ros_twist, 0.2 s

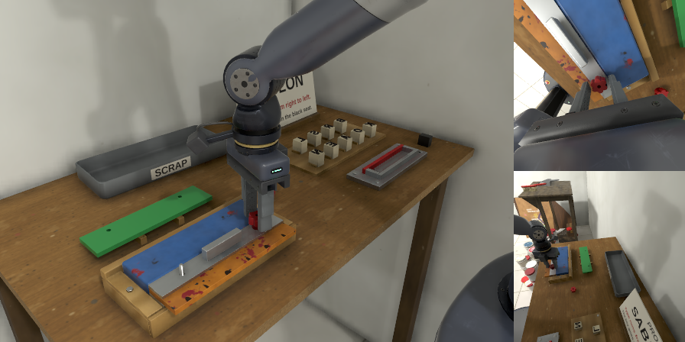R 455 176 73, 0 -1 -100, 97 -26 0, 36. Base. Camera 44 571 455, 64 -61 -47, -69 -72 -1

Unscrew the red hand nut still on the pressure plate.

twist: {linear: {x: -0.004, y: -0.001, z: 0.001}, angular: {x: 0.00, y: 0.00, z: -0.07}}
gripper: {position: 0.021}
cmd_vel: {linear: {x: 0.000, y: 0.000}, angular: {z: 0.00}}
